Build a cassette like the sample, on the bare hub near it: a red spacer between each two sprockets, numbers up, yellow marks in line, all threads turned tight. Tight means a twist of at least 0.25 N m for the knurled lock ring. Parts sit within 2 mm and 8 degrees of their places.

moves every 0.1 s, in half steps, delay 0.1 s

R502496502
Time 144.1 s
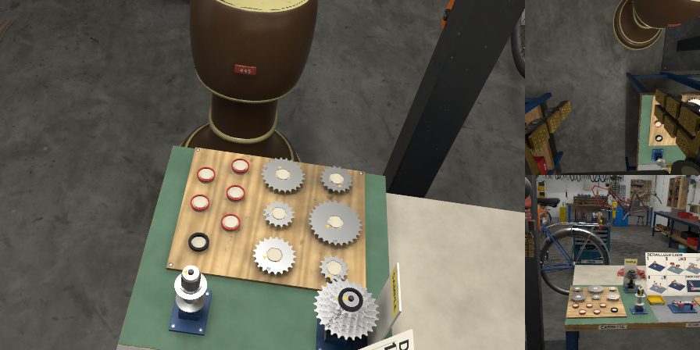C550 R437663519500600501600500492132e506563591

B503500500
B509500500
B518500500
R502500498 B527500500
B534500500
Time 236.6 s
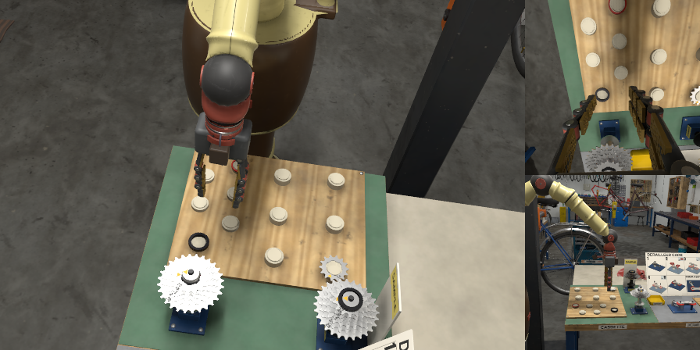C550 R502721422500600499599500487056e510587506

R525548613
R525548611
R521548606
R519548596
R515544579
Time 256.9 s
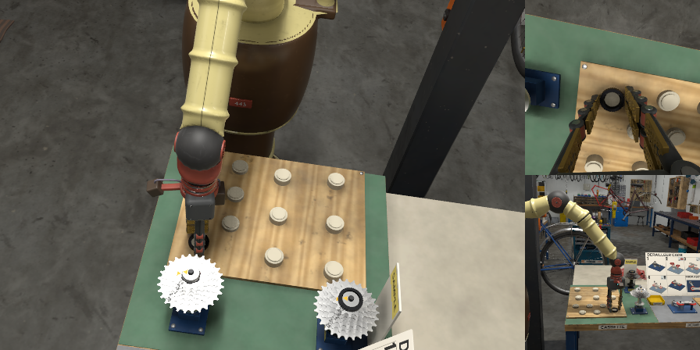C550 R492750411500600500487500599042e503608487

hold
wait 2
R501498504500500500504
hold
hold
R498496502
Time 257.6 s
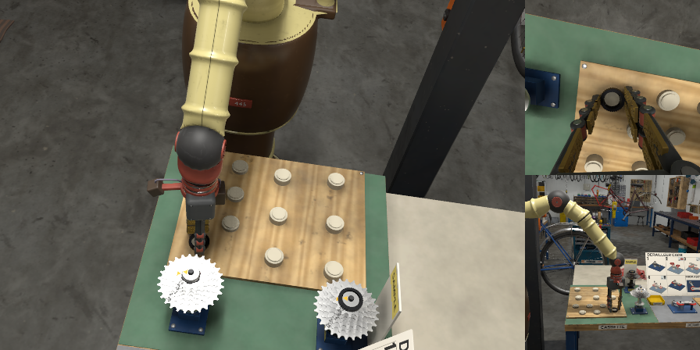C550 R492750411500600500487500599041e503607487

R498494502
R498480500
R500458500498498500500
R499420496498488500500
R498390492500476500500
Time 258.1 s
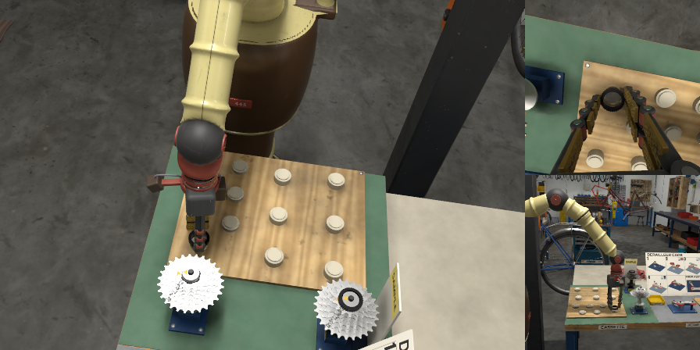C550 R492745411500600500485500599041e504605488

R497372476502460500500
R498374462502448500500
R498386435502442500500
R497406413500440500500
R495442395500440500500
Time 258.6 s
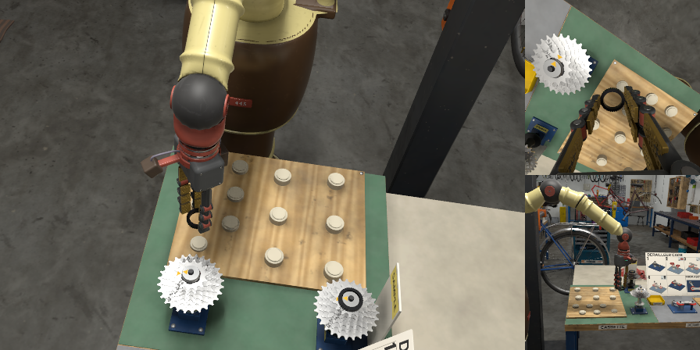C550 R492714400500600500447500585041e505596494

R494476389500442500500
R495508405500448500500
R497524429498458498500
R498526462496468499500
R497518484496476501500
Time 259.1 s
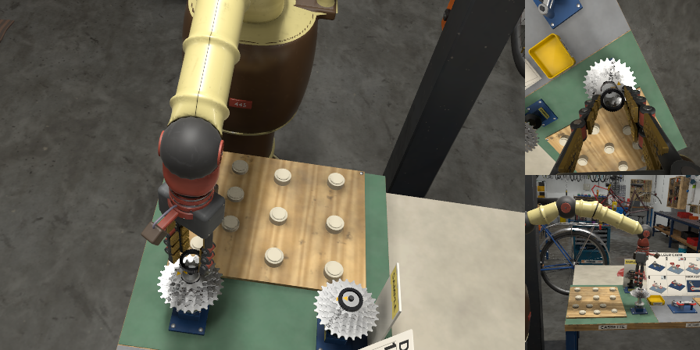C550 R491713376500600502415499553041e504613478

R498508498
hold
R500500500
hold
hold
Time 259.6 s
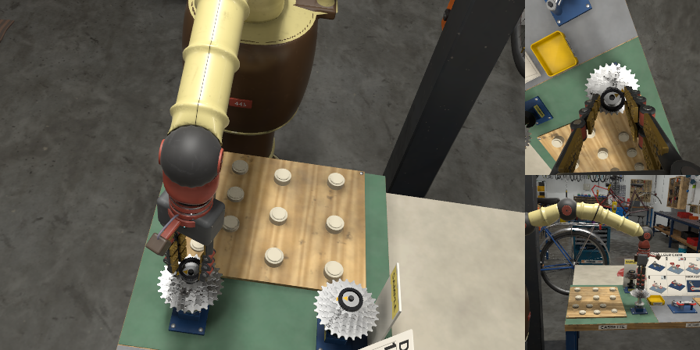C550 R491715375500600500411500546041e504616476

R498498502
R498500502
R498502502
R498504502
R499506504
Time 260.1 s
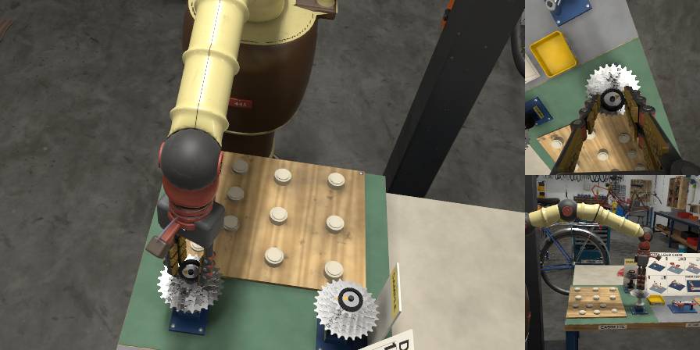C550 R491716374500600500411500546041e504617476

R499506504
hold
hold
R499500504500542498505
R499502504500586498500
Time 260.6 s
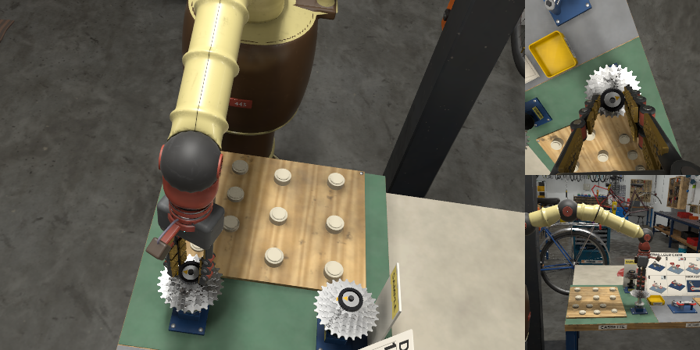C550 R491717374500600500417500555041e504617476

R499502504500608500500
R499500504502610500500
R500500502502610498500
R500500502500610498500
R500500502500610500500
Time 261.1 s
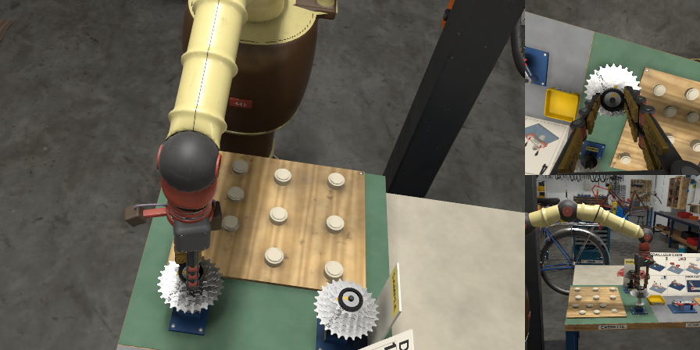C550 R491718375500600500489500599041e504618475

R500500502500610500500
R500500502500610500500
R500500502500610498500
R500500500500610498500
R500500500500610498500
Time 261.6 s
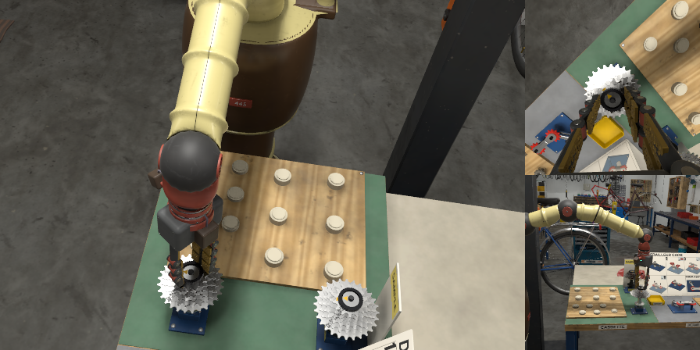C550 R491718375500600500577500564041e504618475

R500500500500610500500
R500500500498610500500
R498500500498610500500
R498500500498610498500
R498500500500610498500
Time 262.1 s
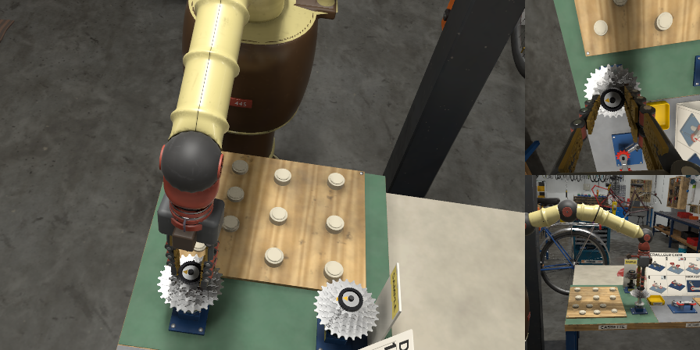C550 R491718375500600500596500471041e504618475

R498500500500610500500
R498500500500610500500
R498500500498610500500
R496500501498610500500
R496500501498610500500
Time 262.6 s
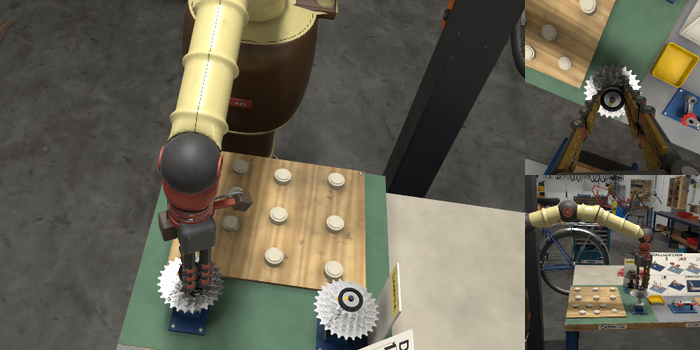C550 R491718375500600501528501404041e504618475

R496500501498610500500
R497500503498610500500
R497500503498610500500
R497500503500610500500
R497500503500610500500
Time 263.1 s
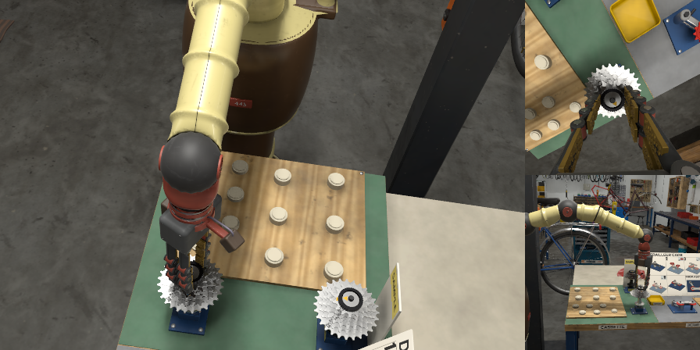C550 R491718375500600500436500423041e504618475

R497500503500606500510
R497500503500588500507
R497500503500564500500
R498500502498534500500
R498496502498512500500
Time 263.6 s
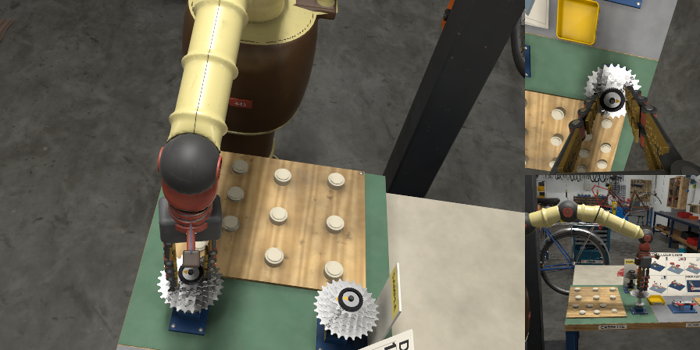C550 R491719374500600500400500490049e504618475

hold
R499494504500500500500
hold
hold
hold
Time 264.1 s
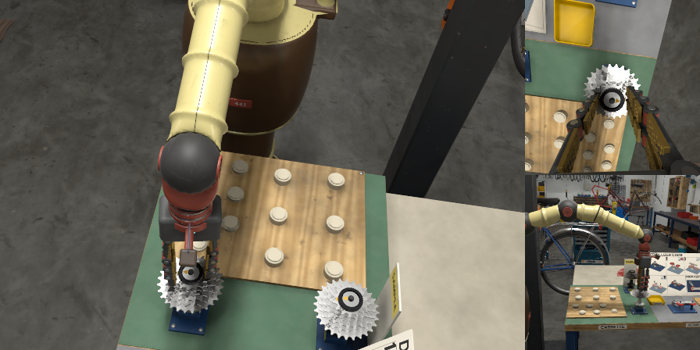C550 R491718374500600500400500491049e504618475

hold
R499496504500456500500
R499496504500410500500
R499496504500390500500
R498498502500390500500
R498498502500388500500
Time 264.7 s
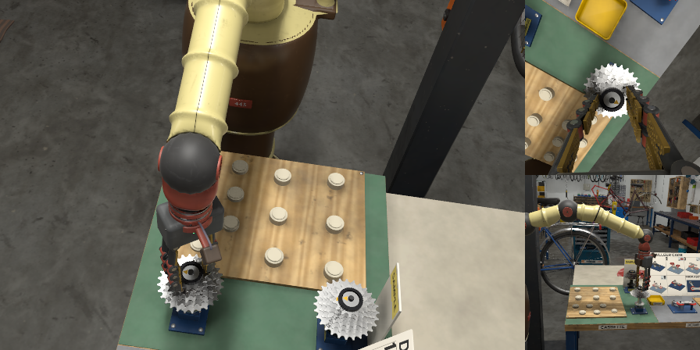C550 R491718375500600500423500436049e504618475

R499496504498388500500
R499494504498388500500
R499494504500390500500
R498498502500390500500
R500500502500388500500
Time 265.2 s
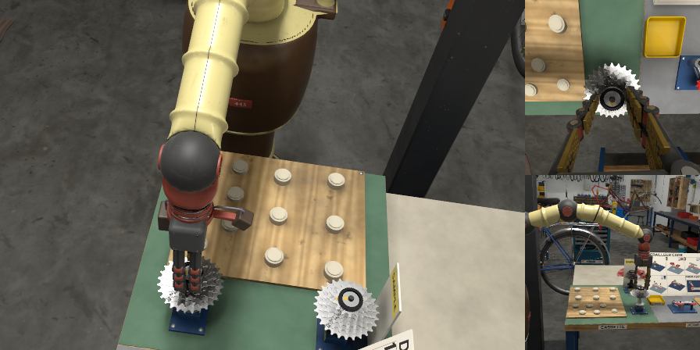C550 R491718375500600500504500400049e504618476

R498498502500388500500
R499496504500390500500
R499494504500390500500
R499494504498388500500
R498496502498388500500
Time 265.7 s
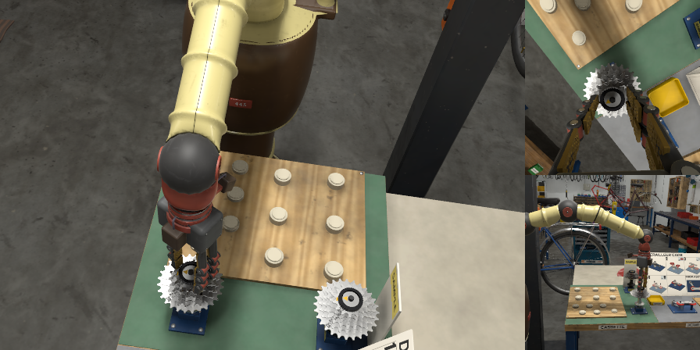C550 R491718375500600500586500450049e504618475

R498498502500388502500
R498498502500390502500
R500496502500390500500
R499494504498388500500
R499496504498388500500
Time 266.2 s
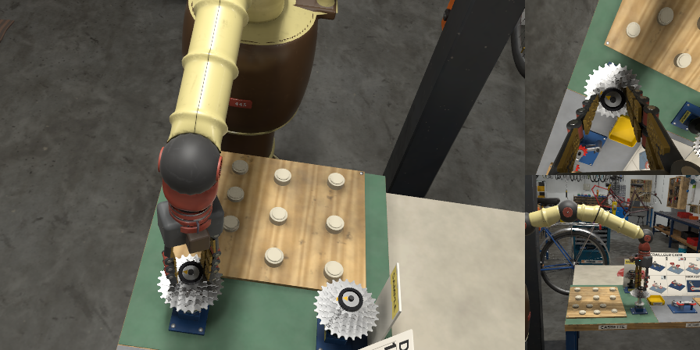C550 R491718374500600501589500546049e504618475

R499496504500390500500
R498498502500390500500
R498498502500388500500
R498496502498388500500
R499494504498390500500
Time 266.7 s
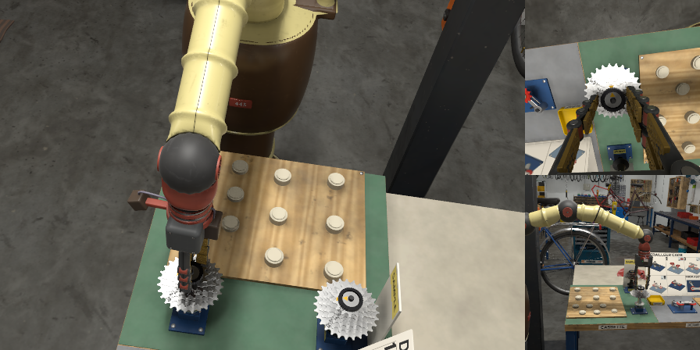C550 R491718374500600500507500600049e504618475

R499494504500390500500
R501496504500388500500
R500498502498392500488
R498498502498412500500
R499496504500436500500
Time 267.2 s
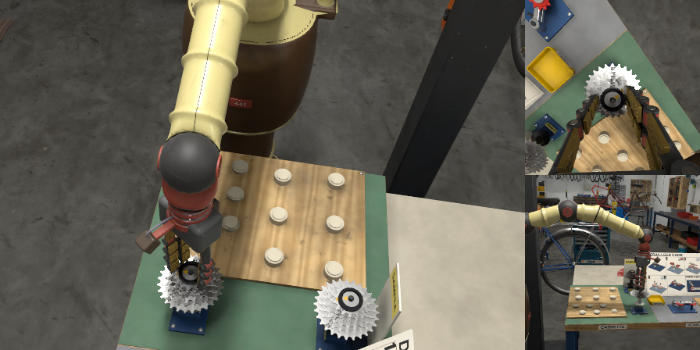C550 R491718374500600500420500560049e504618476

R499496504500464500500
R498496502
hold
hold
R498496502500546500500
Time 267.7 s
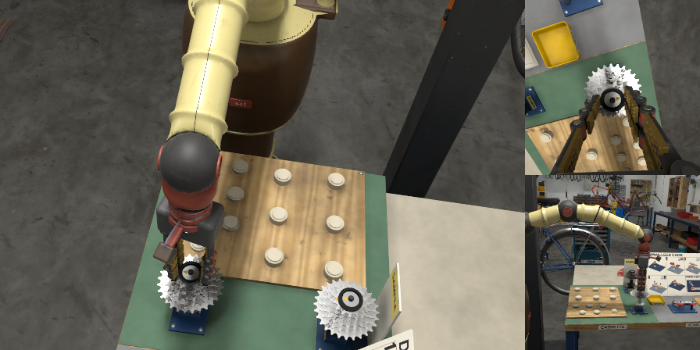C550 R491718375500600500406500533042e504618476

R498496502500590500500
R498496502500610500500
R498496502500612500500
R498496502500612500500
R498496502500612500500
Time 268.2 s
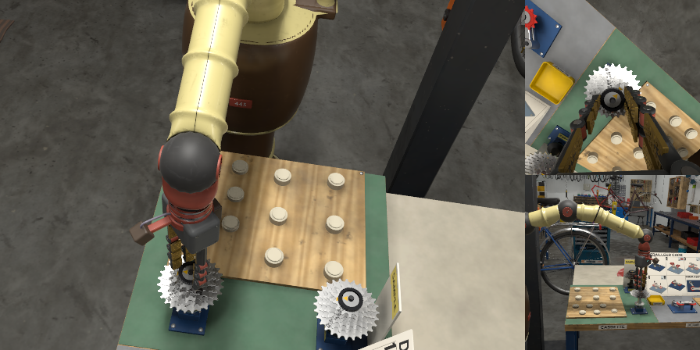C550 R491718375500600500451500587042e504618476

R498496502500612500500
R498496502500612498500
R498496502500610498500
R498496502500610498500
R498496500500612500500
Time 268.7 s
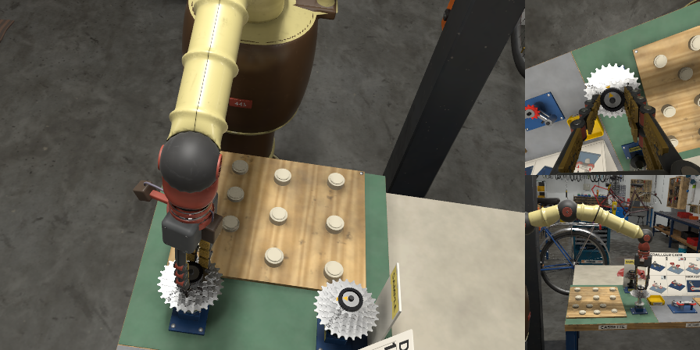C550 R491718375500600500547500588042e504618476

R498496500500612500500
R498496500500612498500
R498496500500612498500
R498496500500612498500
R498496500498612500500
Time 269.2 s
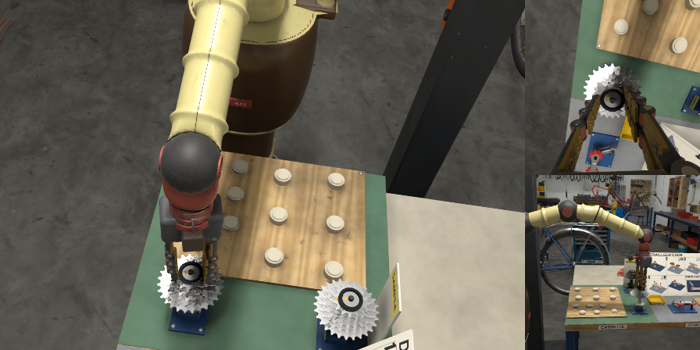C550 R491718375500600501600500506042e504619475

R498496500498612500500
R498496500498612500500
R498496500500612498500
R498496500500612498500
R496496501498612500500
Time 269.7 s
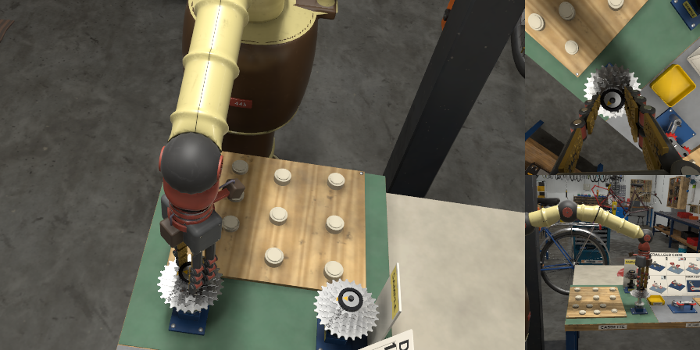C550 R491718375500600501558501419042e504619475

R496496501498610500500
R498496500500610500500
R498498502500612500500
R498498502500612500500
R497498503500612500500
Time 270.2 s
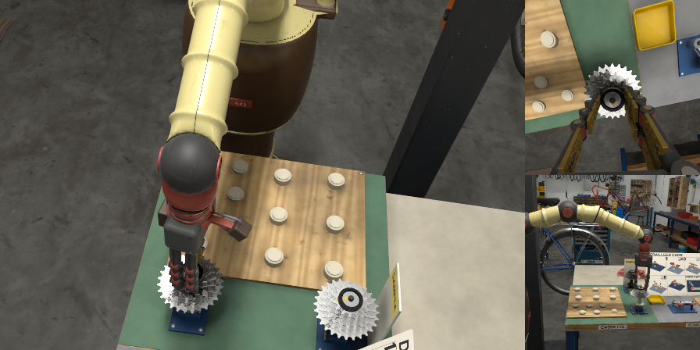C550 R491718375500600501462501407042e504619475

R497498503500612500500
R497498503500608500510
R498496502500590500507
R498496502500566500500
R498496502500534500500
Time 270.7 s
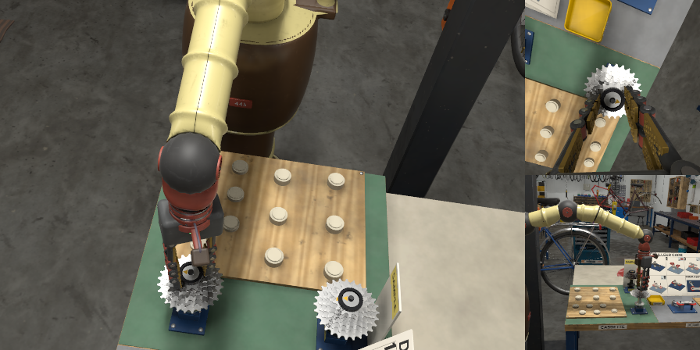C550 R491718375500600500403500477042e504619475

R498496502500512500500
hold
R499496504
hold
hold
hold
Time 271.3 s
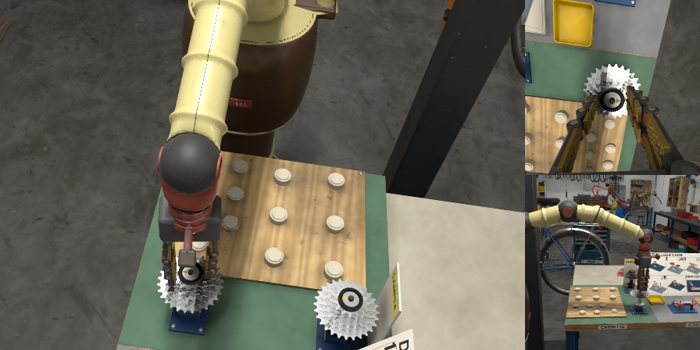C550 R491718374500600500400500493049e504618475

hold
R498498502498454500500
R498496502498410500500
R499496504500390500500
R499496504500388500500
R499498504500388500500
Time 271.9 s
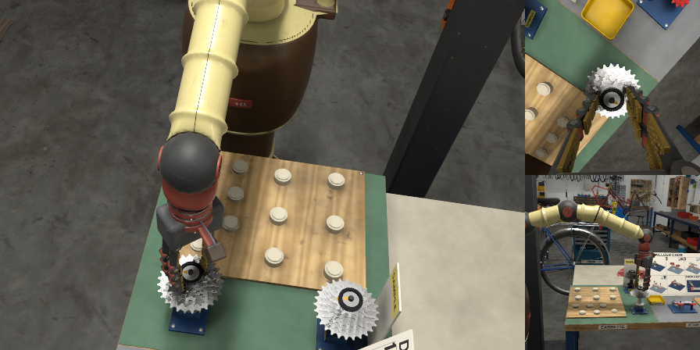C550 R491718374500600500430500429049e504618476

R498496502500388500500
R498496502498390500500
R498496502498390500500
R499496504500388500500
R499496504500388500500
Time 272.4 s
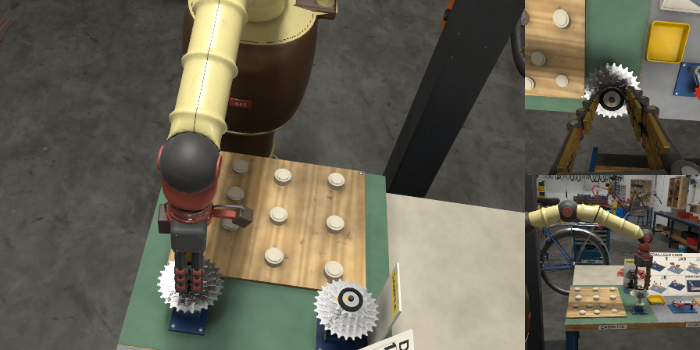C550 R491718374500600500513500401049e504618476

R498496502500388500500
R498496502498388500500
R499496504498388500500
R499496504500390502500
R498496502500390502500
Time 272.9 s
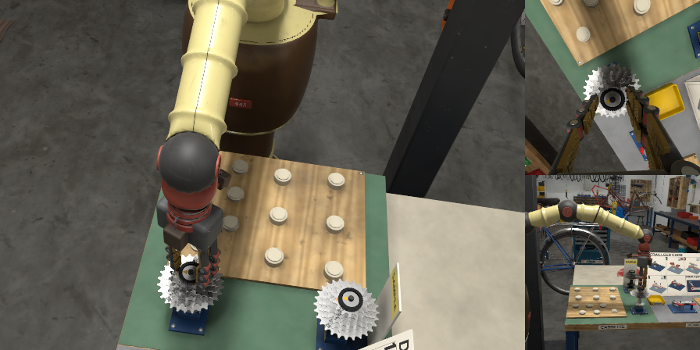C550 R491718375500600500591500459049e504618476

R500496502500388500500
R501496504500388500500
R499496504498388500500
R499496504498388500500
R498496502500390500500
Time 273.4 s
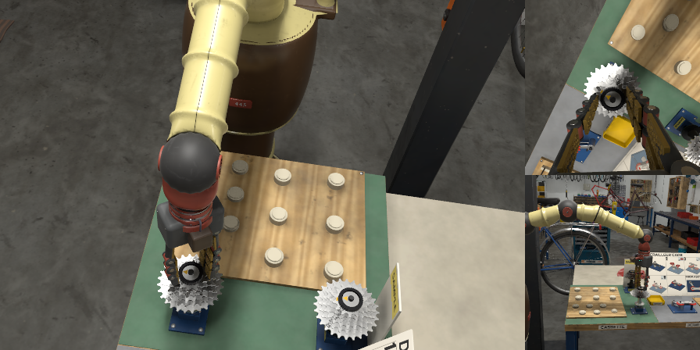C550 R491718375500600500583500555049e504618476

R498496502500390500500
R498498502500388500500
R499496504498388500500
R499496504498388500500
R499496504498388500500
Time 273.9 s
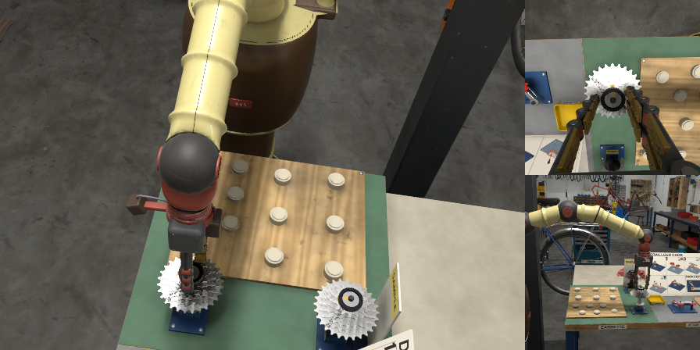C550 R491718374500600500497500600049e504618476

R498496502500388502500
R498496502500390502500
R500496502500394500488
R501498504500412498500
R499496504498434500500
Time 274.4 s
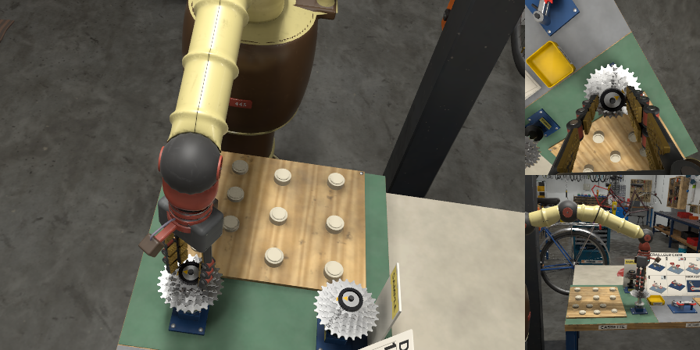C550 R491718374500600501415500553049e504619475

R499496504498464500500
Re498510484
hold
hold
R498496502500500500500
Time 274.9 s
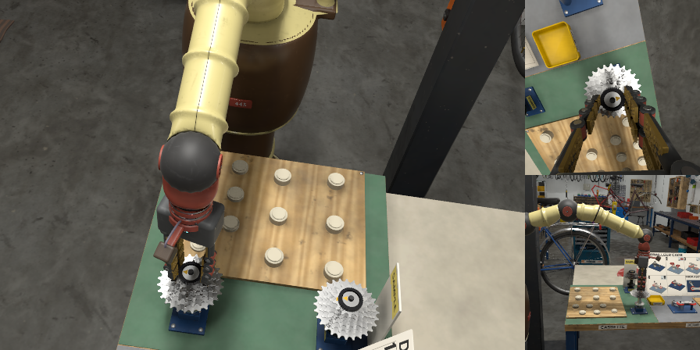C550 R491718375500600500406500533041e504617476

hold
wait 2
R498496502500546500500
R498496502500590500500
R498496502500610500500
R498496502500610500500
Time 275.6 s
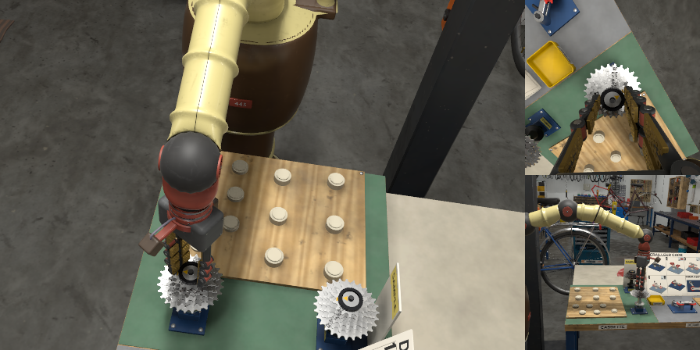C550 R491718375500600500427500568041e504618475

R498496502500612500500
R498498502500612498500
R498498502500612498500
R498498502500612500500
R498498502500612500500
